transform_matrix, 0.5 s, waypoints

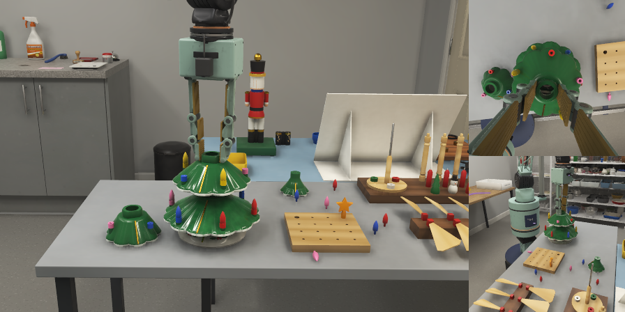R 661 -48 207, 0 0 -100, 36 -93 0, 44. Base. Camera -134 -677 513, 78 55 -30, 58 -81 1
matrix: 0.934 0.357 -0.001 0.661 0.357 -0.934 0.001 -0.048 0.000 -0.001 -1.000 0.207; gripper: 0.044
base: 0.000 0.000 0.000

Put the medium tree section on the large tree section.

matrix: 0.931 0.365 -0.001 0.661 0.365 -0.931 0.001 -0.048 0.000 -0.001 -1.000 0.181; gripper: 0.034
